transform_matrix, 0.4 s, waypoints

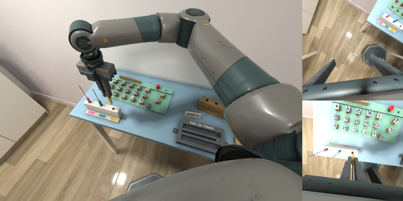R 540 34 193, 0 0 -100, -61 -79 0, 11. L 424 458 389, 0 0 -100, 0 -100 0, 128. Base. Camera 125 -23 634, 56 -21 -80, -35 -94 0
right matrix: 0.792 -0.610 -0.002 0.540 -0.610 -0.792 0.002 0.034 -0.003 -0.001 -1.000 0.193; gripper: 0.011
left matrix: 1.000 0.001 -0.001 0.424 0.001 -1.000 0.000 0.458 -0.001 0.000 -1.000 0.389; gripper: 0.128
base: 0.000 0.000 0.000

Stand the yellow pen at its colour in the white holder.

right matrix: 0.792 -0.610 -0.002 0.539 -0.610 -0.792 0.002 0.035 -0.003 0.000 -1.000 0.150; gripper: 0.007
